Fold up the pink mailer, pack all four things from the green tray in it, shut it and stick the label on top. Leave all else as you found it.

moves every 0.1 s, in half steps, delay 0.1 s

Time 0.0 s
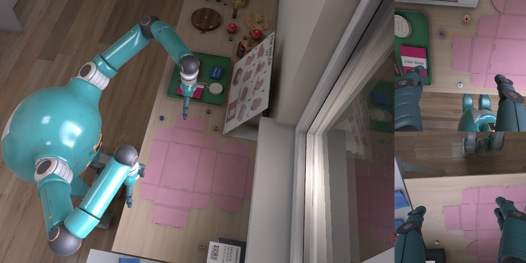C560 R454818376500600500518500598126t500425646i512574647m488574647e413775317 L502816472501600500483500401126t500575645i512426647m488426647e462772534

hold
R500496500 L500496500
R500484500e511506497 L500484500e509508501
R499470502e517502496 L498468499e513506501
R500460500e517492499 L500458500e512496500
R498450499e516486501 L499448502501500498500e509486496
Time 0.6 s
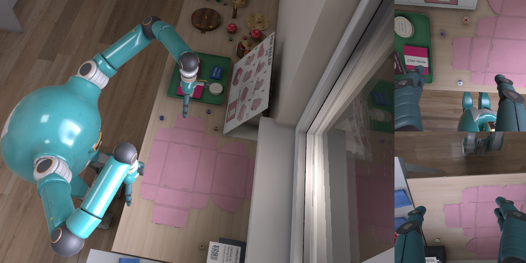C560 R454813376501600500518500598126t500425646i512574647m488574647e415775316 L502811472501600500483500401126t500575645i512426647m488426647e464773534

R498450499499500497500e512480503 L499448502e507480497
R500454500e506472502 L500456500500500500500e502474497
R499456502e505470503 L500458500e500470496
R499458502e503470502 L500458500e499470497
R500456500e502468504 L498454499498500499500e499468497
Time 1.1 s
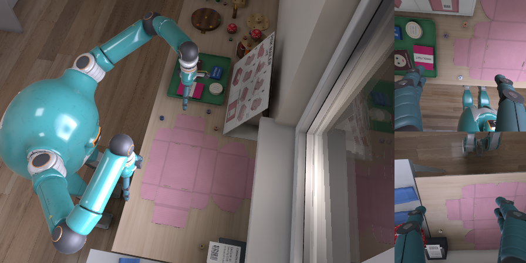C560 R453800376502600499518500598126t500425646i512574647m488574647e417769317 L501797472502600500483500401126t500575645i512426647m488426647e465767532

R500458500e502468504 L498456499e498468496
R500458500e501468503 L500458500e496466495
R500460500e500468504 L500462500e496466495
R500462500e500470504 L500462500e496468495
R500464500e498470503 L500464500e494468494
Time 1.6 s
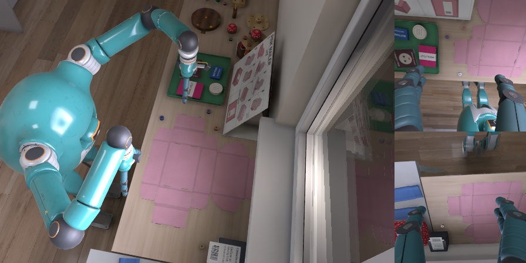C560 R453788376502600499518500598126t500425646i512574647m488574647e418760318 L501786472502600499483500401126t500575645i512426647m488426647e465758531

R500466500e497472505 L500468500e493466496
R503480499501500503500e501484503 L503484499502500501500e496480495
R504496500e505502503 L504500500501500503500e501496491
R503504499e506510502 Le503506495
hold
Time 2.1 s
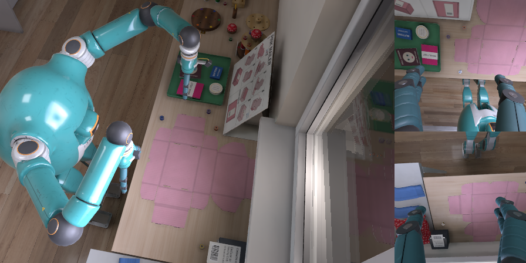C560 R454783376501600500518500598126t500425646i512574647m488574647e418756319 L502781472501600500483500401126t500575645i512426647m488426647e464752530

hold
R500494500500500500500
L500496500
B499503495
B496511485
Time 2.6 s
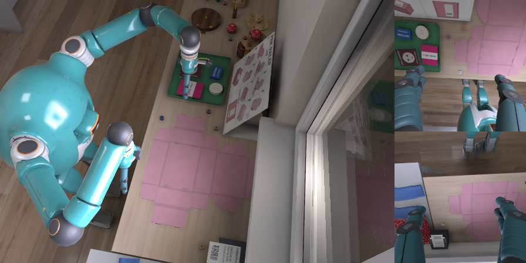C560 R454783376500600500518500598126t500425646i512574647m488574647e418756319 L502781472501600500483500401126t500575645i512426647m488426647e464753530

B494518475
B494519472
B495515479
B498507491
hold
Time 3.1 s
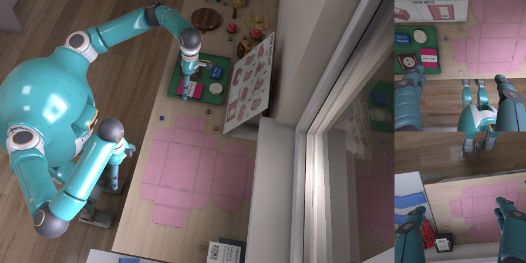C560 R447783379500600499526501597126t500425646i512574647m488574647e408756324 L502781470501600499475500403126t500575645i512426647m488426647e469752530

hold
hold
hold
hold
hold
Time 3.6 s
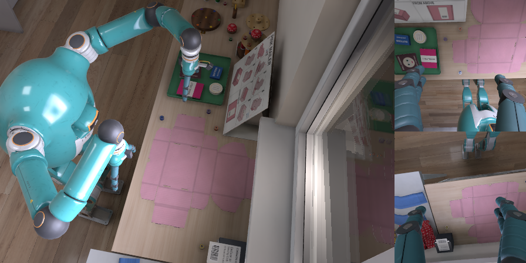C560 R447783378500600499526501597126t500425646i512574647m488574647e408756324 L503781469501600500475500403126t500575645i512426647m488426647e469752530

hold
R500500500 L500500500
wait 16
R503502499t500501500i500499500m500499500 Lt500499500i500501500m500501500
R518508497t500509500i500491500m500491500e502498501 Lt500491500i500509500m500509500
R541518495503498499500t500512500i500488500m500488500e502492504 Lt500488500i500512500m500512500
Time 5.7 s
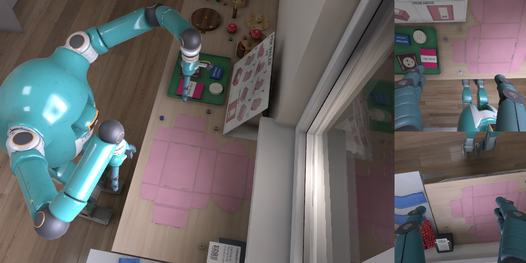C560 R448784378500600499526500597126t500426646i512573647m488573647e408756324 L503781469501600500475500403126t500574646i512427647m488427647e469752530

R573530494506498499500t500511500i500489500m500489500e508484510 Lt500489500i500511500m500511500
R597542488508496498500t500508499i500490499m500490499e520486517 Lt500492500i500511500m500511500
R611550485508496498500t500507500i500489500m500489500 Lt500493500i500511500m500511500
R616550485509496496500t500506500i500489500m500489500 Lt500494500i500511500m500511500
R617552486509496496500t500506500i500488500m500488500 Lt500494500i500511500m500511500
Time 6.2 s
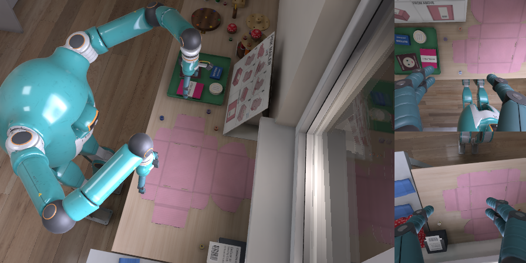C560 R471794375500600505523495597096t500442646i512554647m488554647e413755327 L503781469501600500475500403096t500559646i512446647m488446647e469753530

R616554485508496495500t500507499i500489496m500489496 Lt500494500i500511497m500511497
R616556485508496495500t500508500i500489492m500489492e556526550 Lt500493500i500511493m500511493
R613560486508496495500t500508500i500487485m500487485 Lt500492500i500512487m500512487
R605570488507496497500t500509497i500488487m500488487 Lt500491497i500512486m500512486
R589586490507498497500t500509494i500489492m500489492 Lt500491494i500511491m500511491
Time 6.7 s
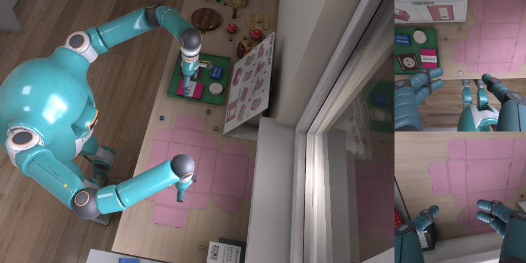C560 R501809371502599513519487597065t500452646i512535636m488535636e429764340 L503781469501600500475500403067t500549646i512464638m488464638e469752530

R558598494t500509490i500497497m500497497 Lt500491491i500509496m500509496
R528602496t500512486i500495499m500495499 Lt500490488i500503499m500503499
R510586499t500511490 Lt500489489i500503499m500503499
R503558499t500508494 Lt500491492
R502528501t500506498 Lt500493497
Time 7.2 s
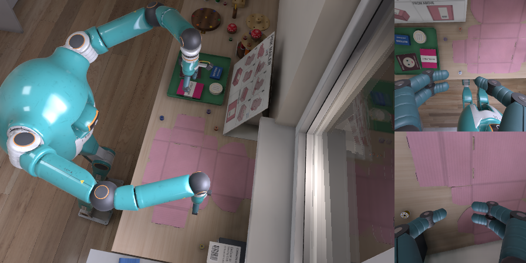C560 R512832369502599515518485597040t500469630i512526631m488526631e437777351 L503781469501600500475500403041t500532631i512474631m488474631e469752530

Rt500497504i500497499m500497499 Lt500503504i500502500m500502500
Rt500494502i500499500m500499500 Lt500500503i500506498m500506498
Rt500502499 Lt500499499i500501500m500501500
R500502500i500501500 Lt500495496i500498500m500498500
Ri500501500m500501500 Lt500488494i500504499m500504499
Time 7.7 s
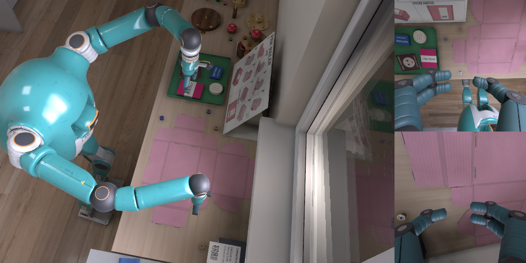C560 R512835369503599515518485597037t500470631i512524630m488524630e437778351 L503781469501600500475500403035t500529631i512477630m488477630e469752530

Lt500498499i500498500m500498500
L498502499499500502500i500499501m500499501
L496504495496500502500i500497501m500497501
L493508489493502507500
L488512481488502511500
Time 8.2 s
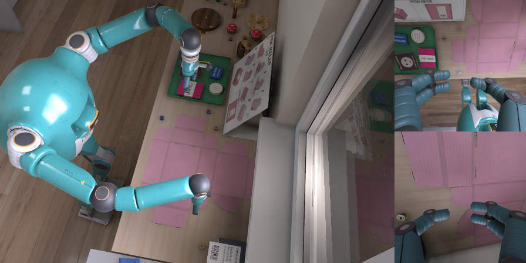C560 R512835369503599515518485597034t500474629i512525630m488525630e437779351 L502782468498600497475496403033t500526629i512475631m488475631e469753530

L484516476484502514500
L479520470480504516500
L475520465477504521500
L472516461472502525500
L469512459467500529500
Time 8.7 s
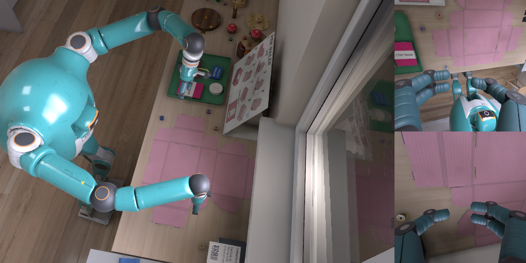C560 R512835369503599515518485597034t500474629i512525630m488525630e437779351 L496787460483597481474477406034t500526629i512475631m488475631e470758531

L466506457465500530500
L463498453463498533500e501532513
L464488452460496537500e499530513
L467476455457492539500e497534517
L470460458457490539500e494530520
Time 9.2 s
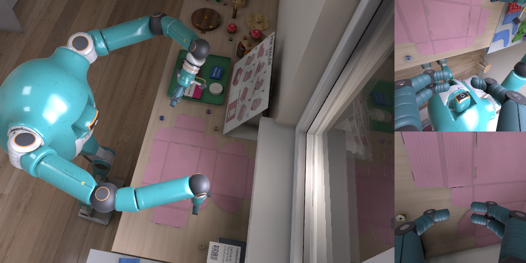C560 R512835369503599515518485597034t500474629i512525630m488525630e437779351 L486785447457575450489441420034t500526629i512475631m488475631e471767533

L476454463456488541500e493528522
L484444466456484543500e492526524
L493428470456480543500e488520526
L503428476459478547500e488518526
L515422484460474548500e486510529
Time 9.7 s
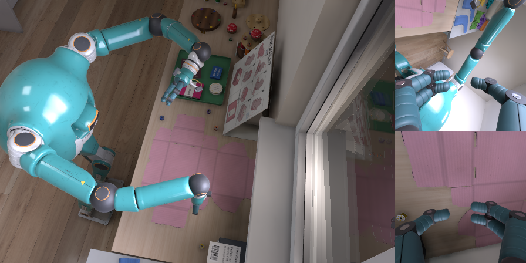C560 R512835369503599515518485597034t500474629i512525630m488525630e437779351 L481767436447523419531416455034t500526629i512475631m488475631e469775540

L530426490465470551500e486508529
L544428497469468554500e484506530
L558438501472466556500e486504526
L573452508477462559500e481502530
L583472514481460564500e482502529
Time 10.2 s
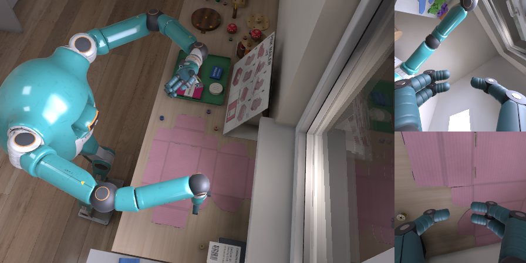C560 R512835369503599515518485597034t500474629i512525630m488525630e437779351 L493749435470481406574433490034t500526629i512475631m488475631e465775546

L591486517486460567500e484496525
L598516517493460571500e486496522
L596534516501460574500e487492518
L590560512508462578500e490486512
L577586506514464580500e494480506
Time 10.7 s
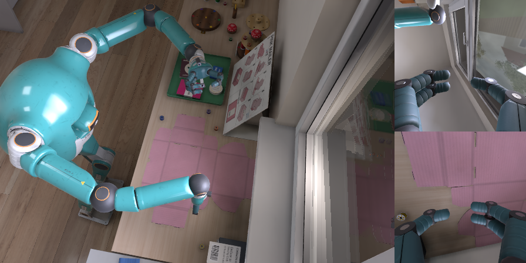C560 R512834369503599515518485597034t500474629i512525630m488525630e437779351 L520751439524473407596492527034t500526629i512475631m488475631e461774553

L556606497520468577500
L534610495527472574500
L517624496531476574500e507468485
L499618502536478567500e510468480
L486620508539480562500e513470475
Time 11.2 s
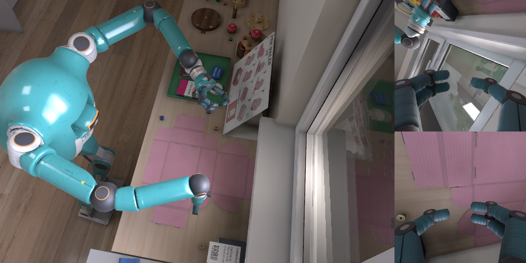C560 R512835369503599515518485597034t500474629i512525630m488525630e437779351 L531781439552521417571543555034t500526629i512475631m488475631e461768552

L479616515541480559500e515468469
L474604522543480555500e516468463
L474598531545482552500e519474458
L480594535546484548500e524484451
R500500500 L490582534546488543500e525490445
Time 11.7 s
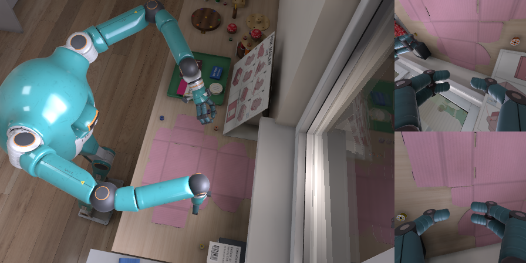C560 R512835369503599515518485597034t500474629i512525630m488525630e437779351 L525813446539574445534544583034t500526629i512475631m488475631e465761544

L497564527539492536500e526496441
L501556517530496531500e524500439
L505542510525498525500
L506532506520500520500
L502528504515502517500
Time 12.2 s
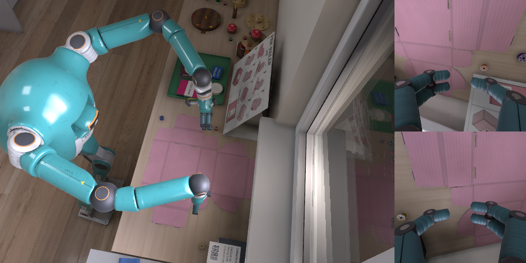C560 R512835369503599515518485597034t500474629i512525630m488525630e437778351 L525828452516595472519525595034t500526629i512475631m488475631e471760529

L502522501512502515500e510504461
L502518501510502514500e509502463
L501512498509502513500e507504467
L499510497507502511500
L498508496505500508500
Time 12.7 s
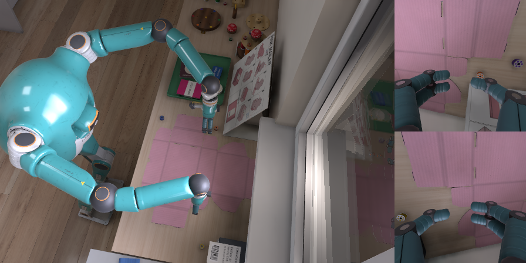C560 R512835369503599515518485597034t500474629i512525630m488525630e437779351 L525833452503598482518517597034t500526629i512475631m488475631e474763518

L497510498503500507500
L498504499503502507500
hold
hold
hold
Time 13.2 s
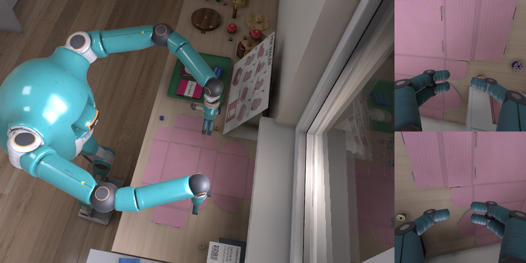C560 R512835369503599515518485597034t500474629i512525630m488525630e437779351 L524835452497599484518516597034t500526629i512475631m488475631e475764514

R498516499 L500518500
R499536497 L500536500e503514495
R498562496 L500560500e505526492
R498574496 L500574500e506538490
R498568499 L500570500e504536490
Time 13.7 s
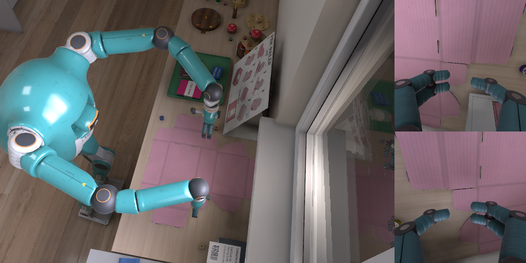C560 R512844369503599515518485597034t500474629i512525630m488525630e436782350 L524844452497599485518516597034t500526629i512475631m488475631e476767513

R500548500501500498500 L500550500500500500500
R498538499 L499536502
R498532499 L499530502
R500518500 L502518501
Lt500501502
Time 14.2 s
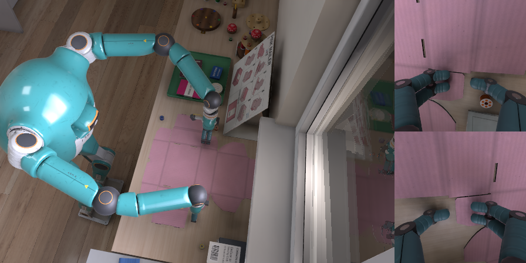C560 R511856369503599516517484597034t500474629i512525630m488525630e436789352 L524855452497599485518515597032t500525627i512475631m488475631e476775511

Lt500502503
Lt500503504
Rt500500501 L499512497499500502500t500503504
R504500505 L499506494t500503504
R505502510500498500500 L499502490t500503505
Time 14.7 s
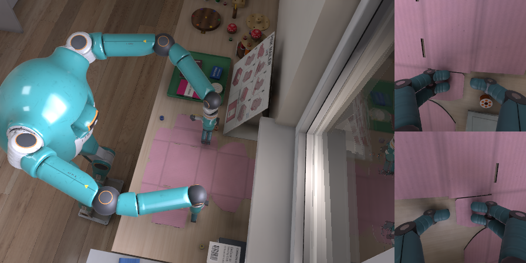C560 R511856369503599515518484597034t500474629i512525630m488525630e436790352 L524855452498599486517514597033t500525628i512475631m488475631e476775511

R505502515 L500504486497500501500
R504502517 L497506482
R503502518 L496508481t500501503
R504502517 L496508481
R504498509502500501500 L496504488t500500502
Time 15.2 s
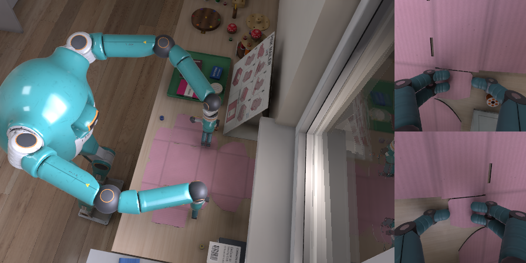C560 R512856372503599515517485597034t500474629i512525630m488525630e437790353 L524854449498599486517514597036t500528631i512475631m488475631e477775509

R503494507 L498502492496500502500
R503490507506500499500 L497496493493500503500t500497500
R501482506508500498500 L497488493492500502500t500496500
R501474506511500497500t500503499 L497478493489500503500t500495499
R504468509511498497500t500504499 L498470492487500501500t500494498
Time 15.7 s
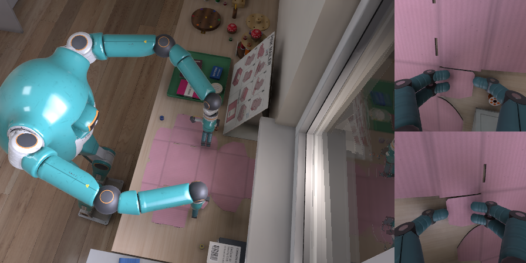C560 R512853373503598519517481597037t500471631i512525630m488525630e437789353 L524852448497598482517518597038t500530633i512475631m488475631e477774510

R503470514511498497500t500505498 L497470486487500501500t500493497
R503470518514500497500t500506498 L496470483486502503500t500493496
R503472521515500498500 L495472478486502503500t500492496e498490506
R504476524513498499500t500507498 L494474475486500503500t500492496
R505480527513498499500 L495476471486500503500t500492497
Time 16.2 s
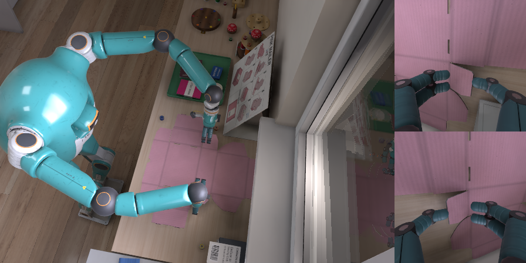C560 R513845375505596529517471594036t500472629i512525630m488525630e436787350 L524844446495596472516528595036t500528630i512475631m488475631e476772514

R505484527513500499500 L495484471486502503500
R503494518510500499500 L497494479
R500502507t500501501 L498502492497500501500t500499502
R499512487494498501500t500499502 L503510511504500500500t500501503
R495520471487500501500 L505520529513500499500t500503504
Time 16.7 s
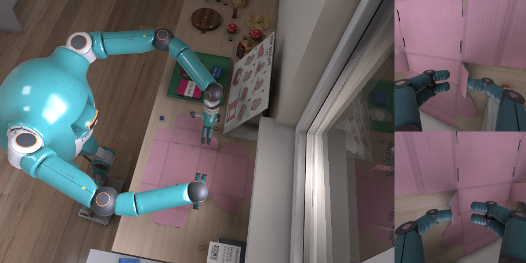C560 R513842379506594535516465592030t500478627i512525630m488525630e436787350 L523840442494594466516535592028t500520625i512475631m488475631e476771515

R494530465485500502500t500497502 L505530536515500498500t500504504
R495536466486500503500t500497502 L503536533513500499500t500504503
R497542475500500500500t500497500 L505542527500500500500t500503501
R498544485514500497500t500498500 L504544517487500501500t500502500e497528524
R500532496517500496500e494518494 L501530506485500502500e497522519
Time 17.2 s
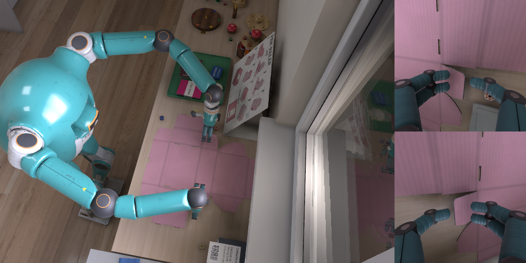C560 R512851370505596528516471594034t500474630i512525630m488525630e435789350 L525850450495596472516528594033t500525630i512475631m488475631e476774516

R502512508513500499500 L498514492487500501500
R504500517508500498500 L497502482490500501500
R502500520506500499500 L494500480493500503500
R503488518506500499500 L495490478493500503500
R504476517508500498500 L496478481492500502500
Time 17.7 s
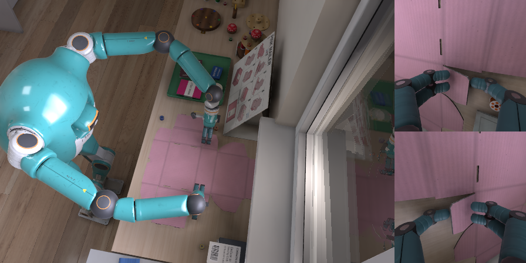C560 R512853374507593537516462591034t500474629i512525630m488525630e434792349 L524852447493593463516537591034t500526630i512475631m488475631e476778518

R503468521508500498500 L497468479493500500500
R503468525 L496468476494500501500
R502480515502500501500 L497480482
R501494506502500501500
hold
